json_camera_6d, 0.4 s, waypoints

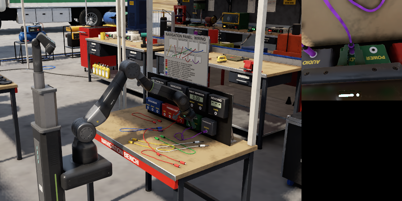R 268 163 2358, 39 76 52, -59 -22 77, 12. Base. Camera 878, 0 -96 -28
{"arm": {"position": [0.268, 0.163, 2.358], "rotation": [-0.706, 0.605, -0.368, -0.594, -0.224, 0.773], "gripper": 0.012}, "base": [0.000, 0.000, 0.000]}

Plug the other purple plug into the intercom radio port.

{"arm": {"position": [0.269, 0.163, 2.358], "rotation": [-0.699, 0.617, -0.361, -0.595, -0.222, 0.773], "gripper": 0.028}, "base": [0.001, 0.000, 0.001]}
